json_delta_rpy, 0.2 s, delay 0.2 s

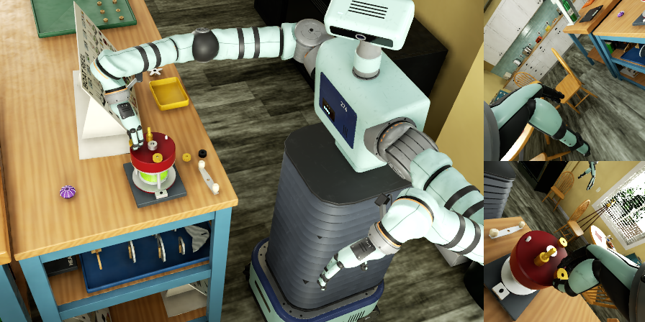R 630 -146 155, 0 1 -100, -12 99 1, 16, tips 13 27 104, 20 56 104, 4 56 104. L 357 448 248, 0 0 -100, -100 0 0, 81, tips 13 10 103, 18 -89 104, 3 -90 105. Base. Camera 841 877 1188, -32 -61 -73, -92 39 8

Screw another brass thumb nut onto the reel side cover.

{"right": {"position": {"x": -0.2, "y": 0.6, "z": 0.2}, "rotation": {"roll": 0.0, "pitch": 0.0, "yaw": -17.8}, "grip": 0.01, "thumb": {"thumb_x": 0.7, "thumb_y": -0.3, "thumb_z": -0.2}}}
